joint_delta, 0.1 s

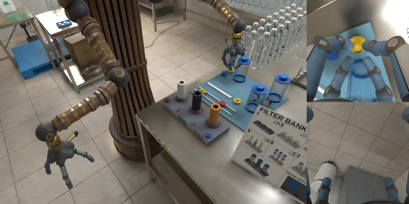R joints -16 58 89 88 -57 -89 -61, 625 -553 -7, 0 0 -100, 99 -17 0, 195, tips 0 -110 179, 109 0 179, 0 109 179, -109 0 179. L joints 106 78 -108 112 72 -74 -47, 424 638 62, 7 -1 -100, -54 84 -5, 32, tips 0 25 179, 27 0 179, 0 -26 179, -27 0 179. Torso joints 445. Base. Camera 1322 -325 924, -68 26 -69, 43 90 -8

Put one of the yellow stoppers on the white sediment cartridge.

Rm500500500 L499494494494493504498492t500498499i496500499m500504499r504500499 B500500500
